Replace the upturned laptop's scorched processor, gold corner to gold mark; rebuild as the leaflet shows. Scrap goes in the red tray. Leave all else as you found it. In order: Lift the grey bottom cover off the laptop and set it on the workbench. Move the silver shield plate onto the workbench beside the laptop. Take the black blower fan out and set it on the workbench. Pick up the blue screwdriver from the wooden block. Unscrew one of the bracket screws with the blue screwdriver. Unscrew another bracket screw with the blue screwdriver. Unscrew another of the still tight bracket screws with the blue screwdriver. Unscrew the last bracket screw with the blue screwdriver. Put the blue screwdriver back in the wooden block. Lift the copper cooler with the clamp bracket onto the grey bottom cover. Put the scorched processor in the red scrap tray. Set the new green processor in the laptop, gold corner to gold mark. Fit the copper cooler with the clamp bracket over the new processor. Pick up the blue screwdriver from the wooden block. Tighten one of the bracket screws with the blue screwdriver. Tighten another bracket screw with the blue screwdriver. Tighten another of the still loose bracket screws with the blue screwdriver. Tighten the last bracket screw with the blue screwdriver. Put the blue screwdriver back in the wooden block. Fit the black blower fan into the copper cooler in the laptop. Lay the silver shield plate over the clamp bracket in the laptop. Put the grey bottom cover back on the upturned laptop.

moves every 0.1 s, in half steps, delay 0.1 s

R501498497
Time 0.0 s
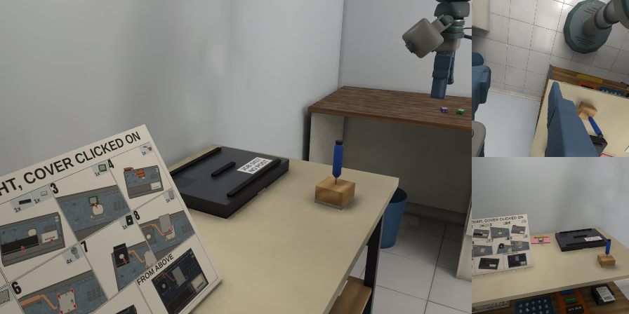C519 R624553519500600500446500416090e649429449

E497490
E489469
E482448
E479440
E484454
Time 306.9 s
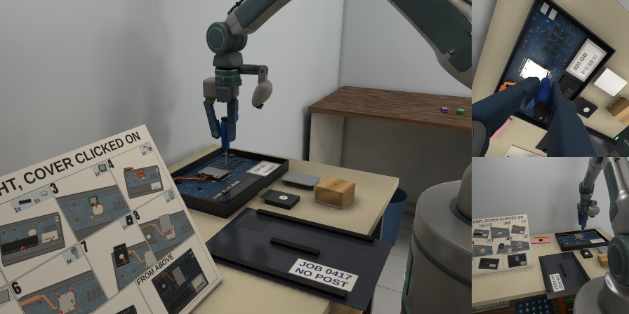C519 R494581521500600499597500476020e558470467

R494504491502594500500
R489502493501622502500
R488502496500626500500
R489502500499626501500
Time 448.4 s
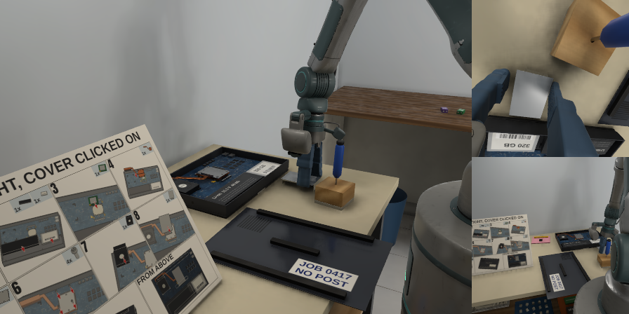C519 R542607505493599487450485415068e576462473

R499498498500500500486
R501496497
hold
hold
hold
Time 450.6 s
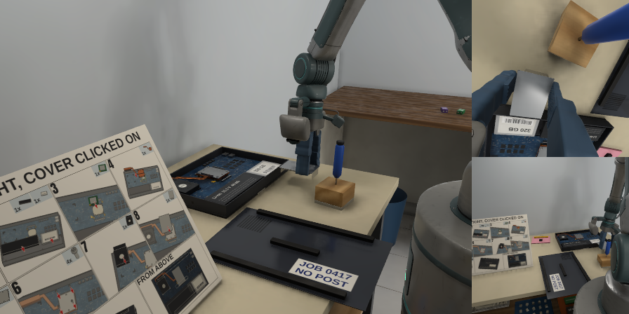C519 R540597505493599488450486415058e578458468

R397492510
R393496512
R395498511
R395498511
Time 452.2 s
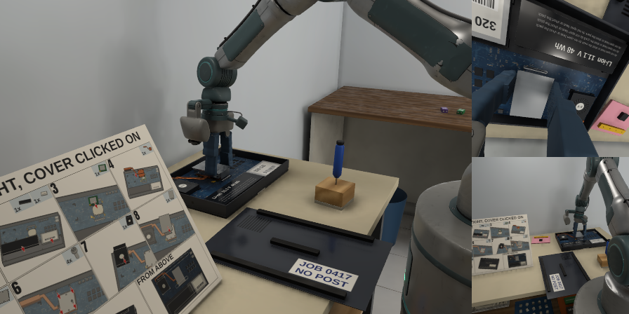C519 R483601512493599487449486415058e549482471

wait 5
R504500500
R508502502498498501500
R508504502
R504504500
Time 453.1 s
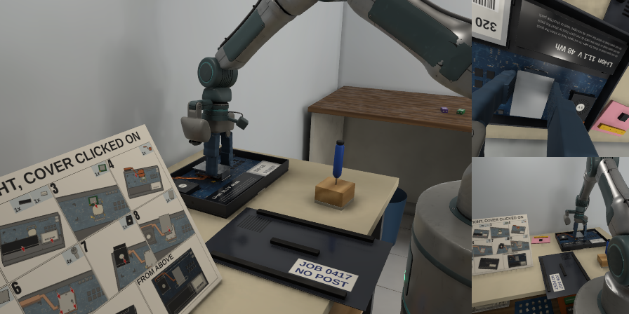C519 R484602512493599487450485415058e549483472

R502502499
R500500500
R499500498
R498500497500502500500
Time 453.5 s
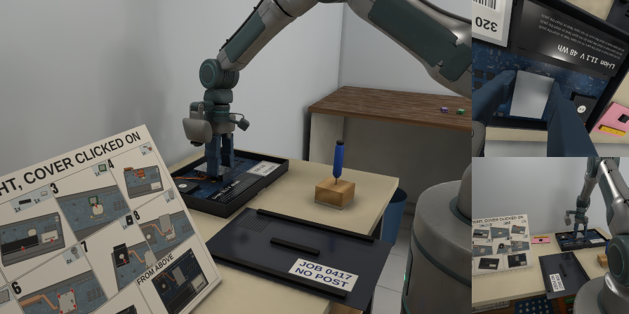C519 R484602513493599487450485415058e549483472

R501500495500500500500
R506496494500498500500
R507496496500500500500
R506496499
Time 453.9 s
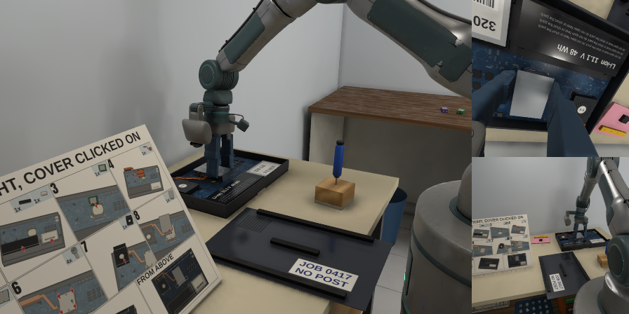C519 R484603513492599487450485415058e549483472

R504498500
hold
R503500498
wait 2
R502500496499500498510
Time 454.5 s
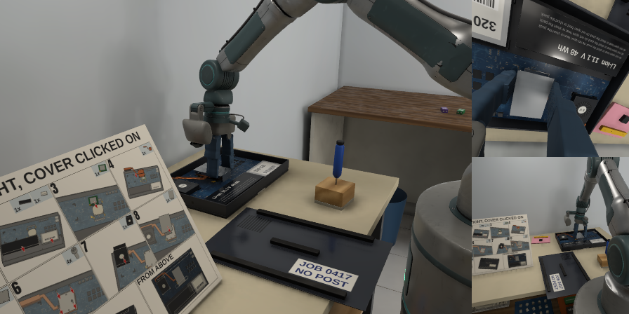C519 R484603513492599487450485415058e549483472

R502500496499500498509
hold
R502496499
hold
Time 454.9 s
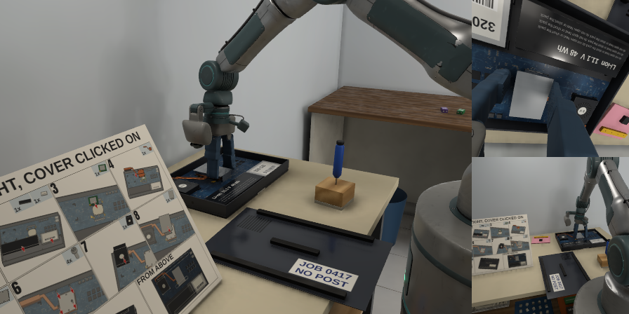C519 R484603512493599486450485415067e549484472

R499496498
hold
R501496497
hold
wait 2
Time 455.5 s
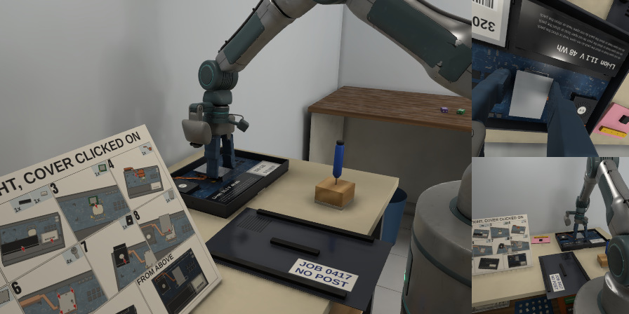C519 R484603512493599486450485415067e549484472

R501484497
R501472495
R513468479498498497500
R526478457494498490500
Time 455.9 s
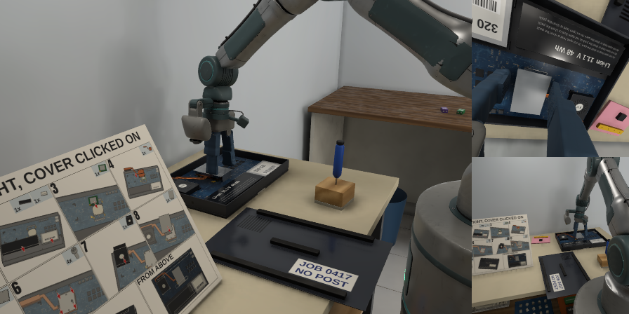C519 R484600512493599486450485415067e549482472

R540486430489496481500
R548492410486496476460
R554494400485494474460
R555494398485494474460
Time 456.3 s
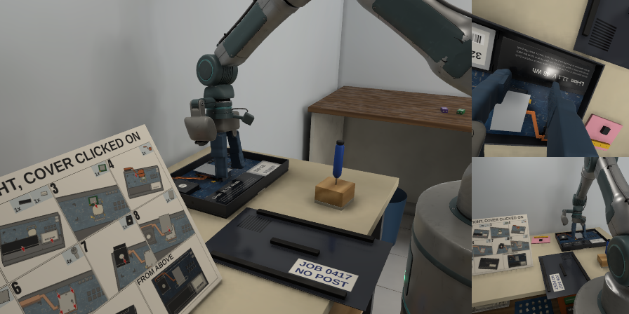C519 R492598498506598479450485415059e550478467

R558494398485494472471
R557494399483494473500
R557494398483494473500
R557494399484494472500
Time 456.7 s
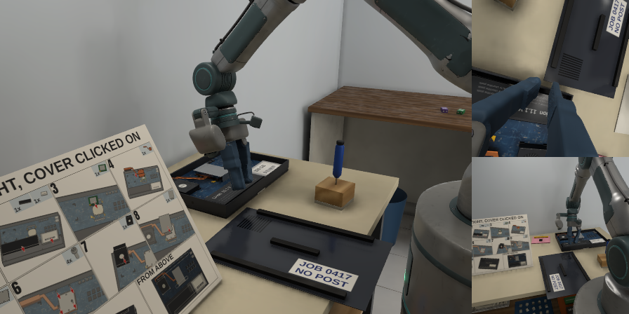C519 R503597478524592470451485414019e548474460

R557492398484494472500
R556492400483494473500
R557492399483494473500
R556492400483494472500
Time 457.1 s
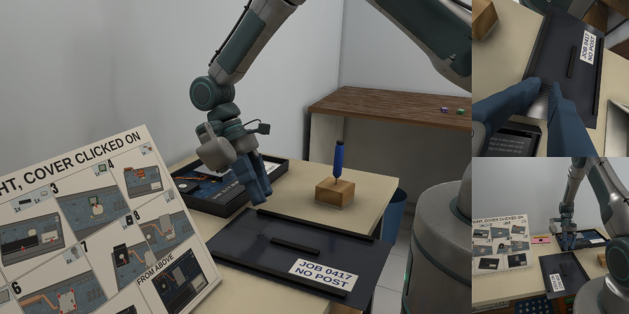C519 R514596458542583463452485414019e546473454

R556492402482494473500
R552494407483496475500
R541506428488496479500
R526518454491498486500
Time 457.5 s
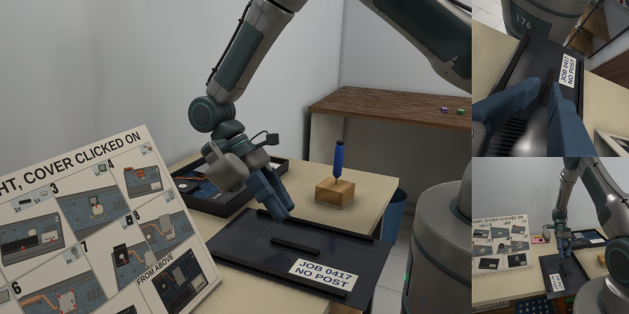C519 R524595439557570456452485413019e542474447

R512516479
R506506494
R504498499
hold
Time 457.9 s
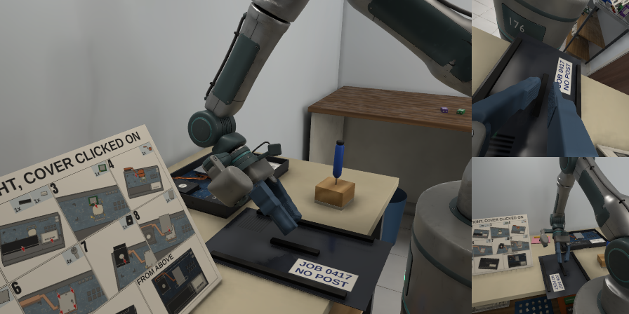C519 R526598435560566455452484414019e539477446

hold
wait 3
R503498503
hold
hold
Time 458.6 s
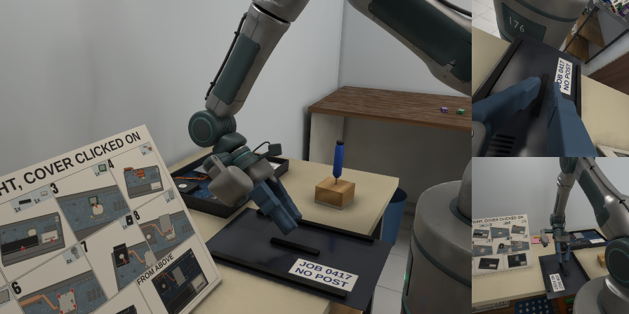C519 R526598435560566455452484414019e539477446

hold
R510514492
R516530486
R515538488
R509532495
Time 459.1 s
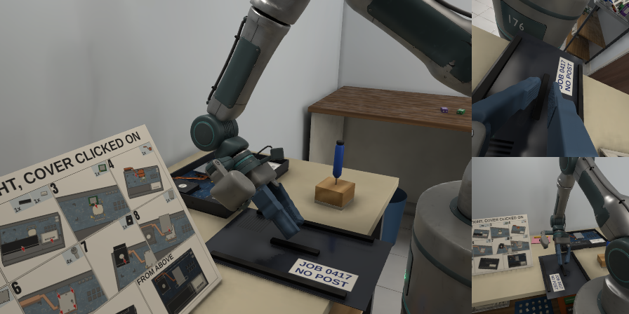C519 R528601434560566455452484414019e538479446

R504518499
hold
hold
hold
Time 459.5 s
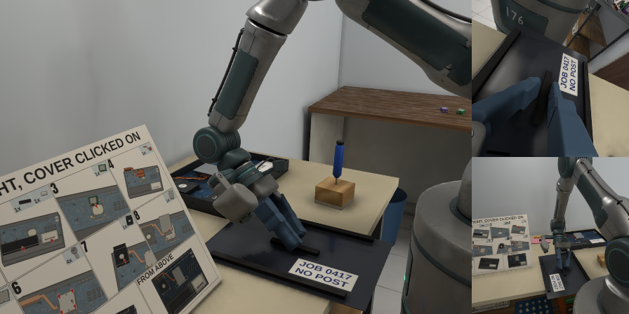C519 R528606433560566455452484414019e536482446

R502500499
R502502499
R502504499
R503504501
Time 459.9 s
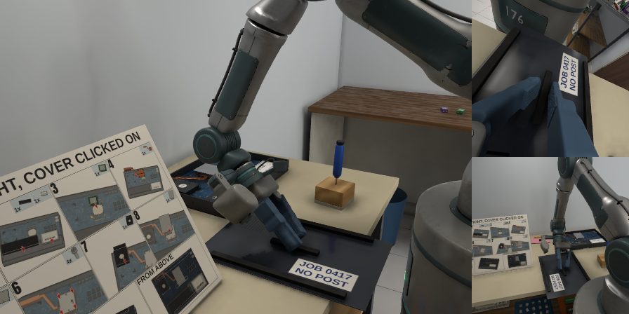C519 R528606433560566455452484414019e535482446

R502498499
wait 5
R503498501
R503498503500500500481
hold
hold
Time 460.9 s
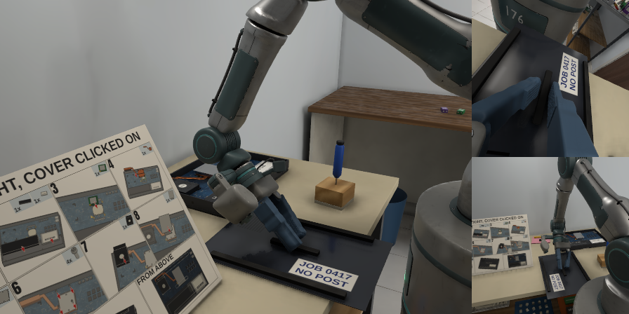C519 R528606433560566455452484414019e535482447

hold
hold
hold
hold
